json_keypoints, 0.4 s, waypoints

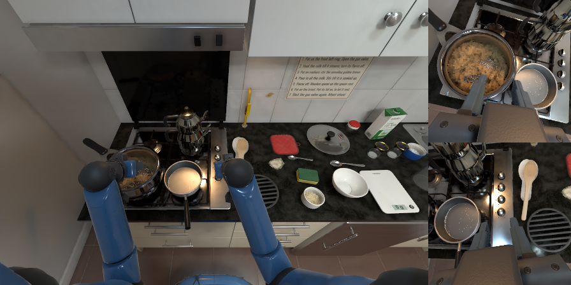R 496 -40 315, 61 10 -78, 16 -99 0, 36. L 483 295 332, 64 5 -77, 8 -100 1, 46. Base. Head 0 50. Camera 105 -1 911, 64 0 -76, 0 -100 0
{"right": {"points": [421.9, -52.0, 409.0, 491.1, -12.7, 314.9, 500.2, -68.2, 315.1]}, "left": {"points": [406.5, 288.8, 424.5, 485.9, 261.8, 332.6, 480.6, 327.2, 332.3]}, "base": [0.0, 0.0, 0.000], "head": [0.001, 0.872]}

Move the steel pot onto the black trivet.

{"right": {"points": [468.2, 89.9, 385.3, 531.1, 131.6, 286.3, 539.3, 65.8, 286.0]}, "left": {"points": [453.5, 375.7, 393.6, 523.5, 348.5, 294.4, 517.8, 413.9, 294.2]}, "base": [0.2, -0.1, 0.000], "head": [0.004, 0.871]}
